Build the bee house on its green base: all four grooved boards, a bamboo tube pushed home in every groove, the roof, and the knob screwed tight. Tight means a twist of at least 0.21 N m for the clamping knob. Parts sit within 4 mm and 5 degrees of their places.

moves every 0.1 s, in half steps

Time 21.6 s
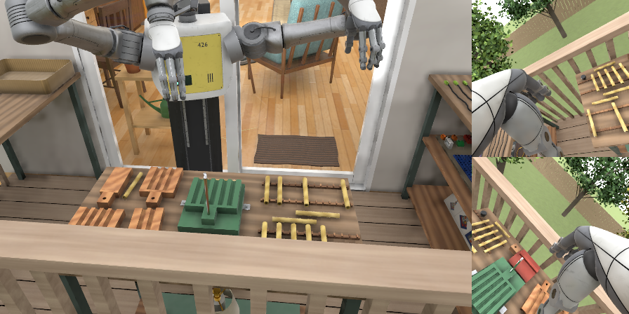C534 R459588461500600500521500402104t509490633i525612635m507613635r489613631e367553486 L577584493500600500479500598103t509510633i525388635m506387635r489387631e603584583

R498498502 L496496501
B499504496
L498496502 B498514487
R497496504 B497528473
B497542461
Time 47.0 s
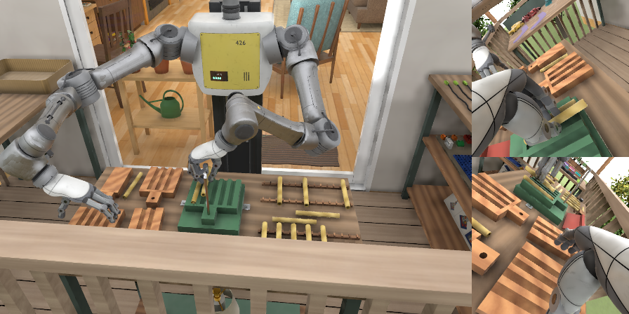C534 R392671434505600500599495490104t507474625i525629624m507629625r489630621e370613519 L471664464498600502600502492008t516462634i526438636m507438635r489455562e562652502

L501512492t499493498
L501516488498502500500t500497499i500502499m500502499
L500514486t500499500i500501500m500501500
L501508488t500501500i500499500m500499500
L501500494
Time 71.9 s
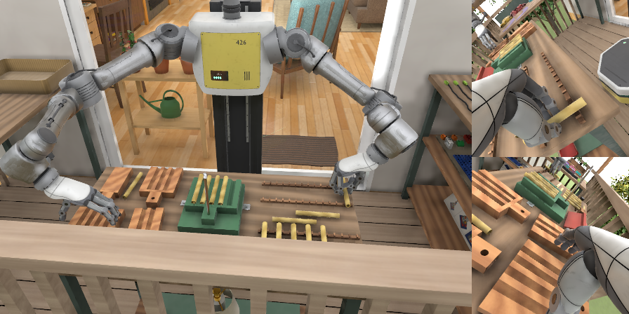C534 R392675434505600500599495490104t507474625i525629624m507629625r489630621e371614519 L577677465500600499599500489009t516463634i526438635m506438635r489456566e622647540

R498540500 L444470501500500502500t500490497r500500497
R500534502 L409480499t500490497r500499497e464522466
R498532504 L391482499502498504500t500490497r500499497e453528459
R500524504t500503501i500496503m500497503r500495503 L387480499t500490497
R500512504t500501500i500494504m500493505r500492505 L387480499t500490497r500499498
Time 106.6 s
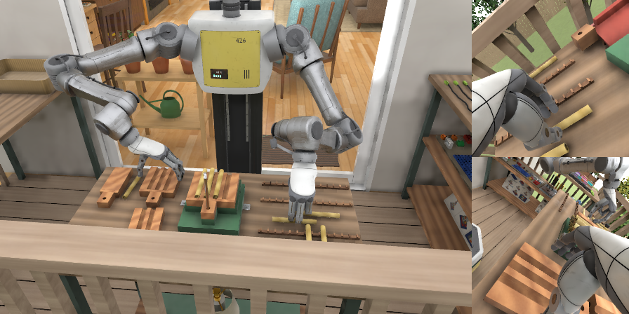C534 R432674483504600500599496489104t508484630i525618632m506618632r489619628e347610547 L535675437500600505511495599023t515469634i525430635m507430635r489457571e587663521

hold
hold
L498496500
hold
hold
hold
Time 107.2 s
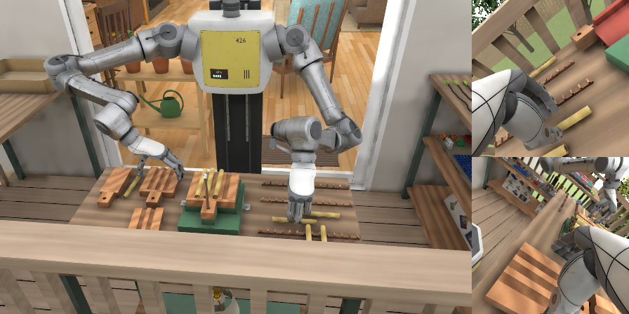C534 R432674483504600500599496489104t508484630i525618632m506618632r489619628e347610547 L534675437500600505511495599023t515469634i525430635m507430635r489457571e587663521

L502510502i500499500
L502524504t500496499i500501500m500502500r500500499
L502530504t500499500i500500501m500501500r500500501
L502524502t501496500i500504500m500504500r500500501
L502516502t500498501i500504500m500504500r500500501
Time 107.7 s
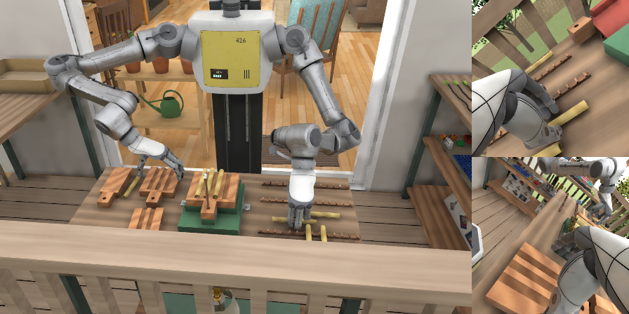C534 R432674483504600500599496489104t508484630i525618632m506618632r489619628e347610547 L534681437500600505511495599018t516467634i525432635m507433635r489457572e587665523

Lt500497501i500506500m500504501
L500500502t501497500i500505500m500504500
Lt501495500i500505500m500505500
Lt501495500i500506500m500506500
Lt500499500i500501500m500501500
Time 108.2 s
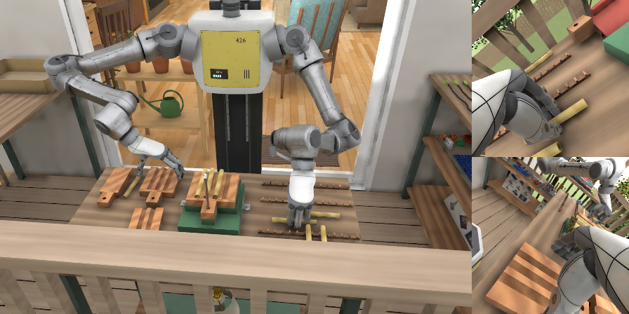C534 R432674483504600500599496489104t508484630i525618632m506618632r489619628e347610547 L534682437500600504511496599010t516464635i526438636m507438636r489457572e587666524

Lt501494498i500502499m499502499r500500498
Lt501491497i499502498m499502498r500500497
L502500504t501490497i499505498m500504498r500500497
L502496504t501491498m500505498r500500497
L502492502t501492498r500500497
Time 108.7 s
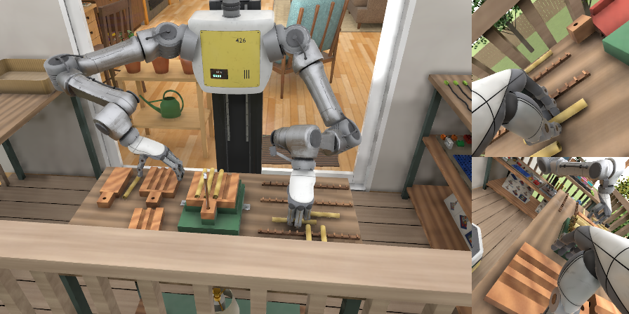C534 R432674483504600500599496489104t508484630i525618632m506618632r489619628e347610547 L534682437500600505511495599008t516463635i525438635m507438635r489456568e587666524

L500480502t501492498r500500497
L500468502
L493462507500508500500t501491497r500499497
L481462512500518500500
L466460520500534502500
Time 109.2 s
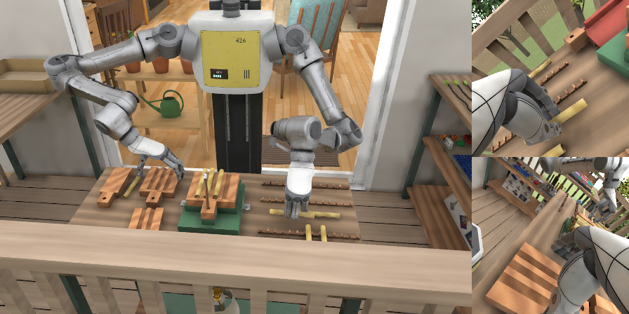C534 R432674483504600500599496489104t508484630i525618632m506618632r489619628e347610547 L532674439501600504519495598008t516463634i525438635m507438635r489456564e587663521

L451460528498546502500t501491498r500499498
L443460533498554504500
L440458535500560504500
L438456536500562504500
L438460536498560504500t500491497r500499500
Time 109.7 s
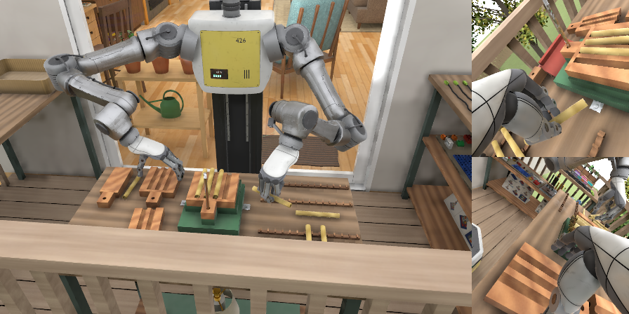C534 R432674483504600500599496489104t508484630i525618632m506618632r489619628e347610547 L517665447501600503564497577008t516463635i525438635m507438635r489455562e588658516

L438464536498560504500t500491497
L438468534501560506500t500491497
L438472534501560506500t500492497
L438476536500560504500t500492498e466486472
L438480536500560504500t500492498
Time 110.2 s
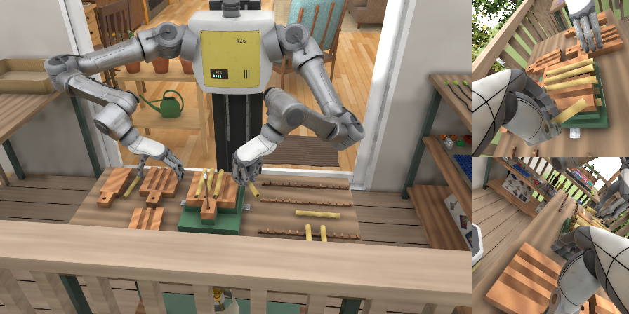C534 R432674483504600500599496489104t508484630i525618632m506618632r489619628e347610547 L500658455500600503594500533008t516463634i525438635m507439635r489454562e583652509

L440486533500558504500t500491498
L441486533500556504500t500491497i500504499
L449490530500550504500t500491497
L464500522500536504500t500491497
L481510512500520502500t500492498i499504499
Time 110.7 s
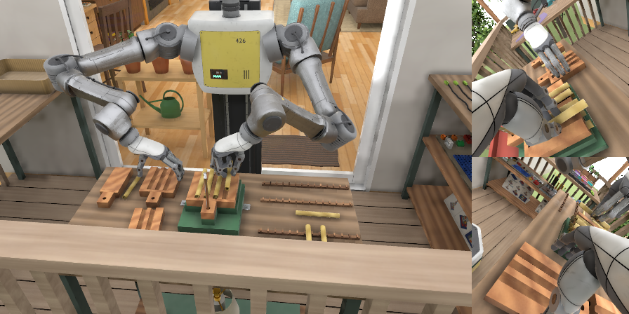C534 R432674483504600500599496489104t508484630i525618632m506618632r489619628e347610547 L488657462498600503600502492008t516463634i526438636m507439635r489454562e574648503

L493506507500508502500t500492498
Lt500492498
L502498502t500491498
Lt500491498
R500500502 Lt500491498
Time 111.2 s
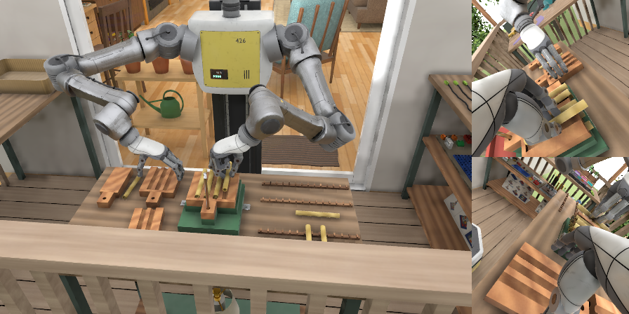C534 R432674483504600500599496489104t508484630i525618632m506618632r489619628e347610547 L487658462498600503599503490008t516463635i526438636m507439635r489454562e573648503

R500514502 L502506496t500491498
R502528502 L501516488t500494498i499503499m500503499
R502536502 L500518484502500500500t500498500i500501500m500501500
R502534502t500503501i500499501m500498501r500499501 L500510486t500501500i500499500m500499500
R500522502t501506503i500495503m500495503r500495503 L501502492
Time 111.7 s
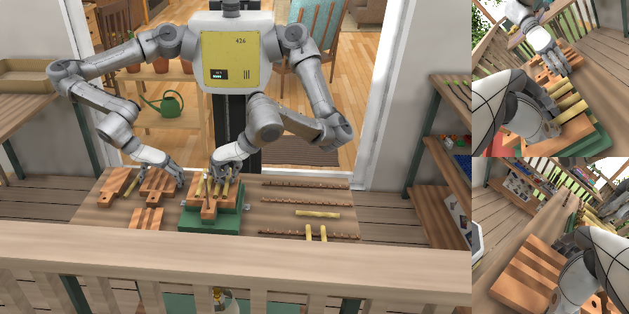C534 R432682483504600500599496489104t508485630i525618632m506617633r489619628e348614547 L487662459498600504599503490010t516465635i526438636m507438636r489454562e572649503

Rt501509504i500492504m500491503r500492503 L502498498i500499500m500499500
Rt500499500i500494502m500490502r500489502 L502494500t500501500i500499500m500498500
Rt500502501i500496502m501500500r500494501 Lt500503500i500497500m500496500
Rt501522505i499489503m500498500r500498501 L502494500i500494500m500495500r500501503
R500502502t501518505i500494502m500501500r500499500 Li500495500r500502505
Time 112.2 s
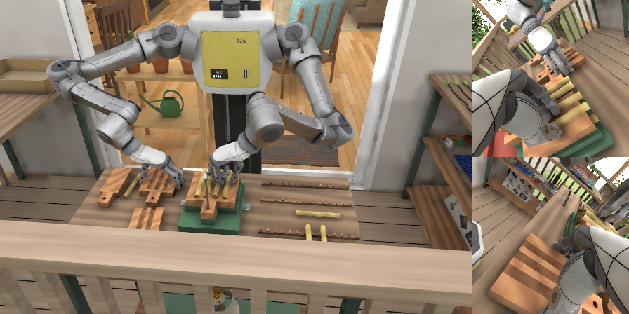C534 R432682483504600500599496489104t508484631i525615634m507612635r489611631e348615547 L487662459498600504599503490017t516467635i526433636m507434635r489454564e572648502

Rt501515504i500495501r500499500 Lt500500499m500496500r500501506
Rt501513504r500501500 Li500499500r500501505
Rt501515504m500499500r500499500 Lr500501504
Rt501516504i499493502 Lr500501503
L496490504m500498501
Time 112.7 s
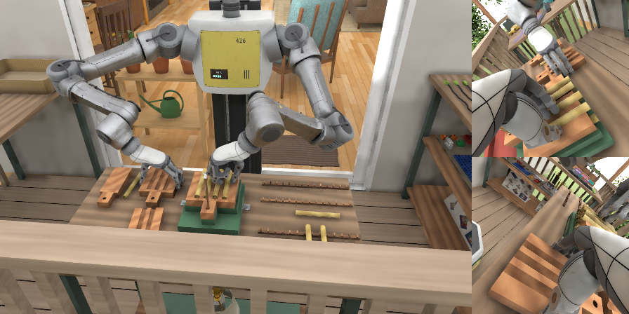C534 R432682483505600500599495489104t508485631i525616633m507612635r489612631e348615547 L487661459498600504599503490018t516467634i526432636m507432635r489456571e572648502

Rt501516504r500497501 L487476508
Rt501517504m500498500r500496501 L468470516496502498500m500500501
Rt501518504i499492502 L445478525494502497500m500501500
Rt501519505r500497501 L439496527496500497500
Rt501521505i499491503m500498501 L456514519498500498500
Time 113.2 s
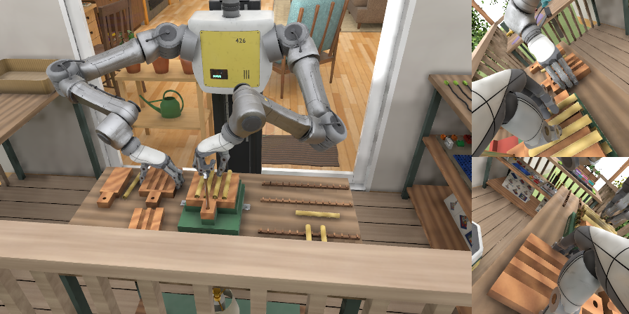C534 R432682483505600500599495489104t508485631i525616633m507612635r488611631e348615547 L476658463500600501599500490018t516467634i526432636m507432636r489456571e565646500

Rt501522505m500497501 L479518513498500500500
R502502502t501523505i499490503
Rt501525505i499490503m500496500
Rt501526505i499489503
Rt501527505i499488503m500496500 Lt500498501i500504500m500504500
Rt501528505i499487504m500495500 Lt501496501i500506500m500506500
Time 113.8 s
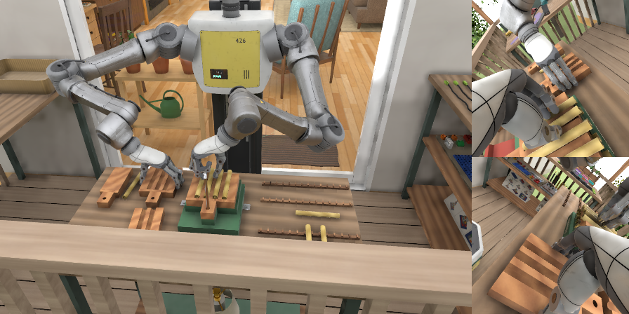C534 R432682483505600500599495489104t508486631i525616633m507611635r489612631e348615547 L474660464500600500599500490017t516466634i526432636m507432636r489456571e564648500

Rt501529505i499486504r500496501 Li500506500
Rt501530505i499485504m500494501 Lt501494500i500506500m500506500
Rt501532505 Lt501494500i500506500m500506500
Rt501533505i499484504 Lt501494500i500506500m500506500
Rt502534505m500493500 Lt501494500i500505500m500505500
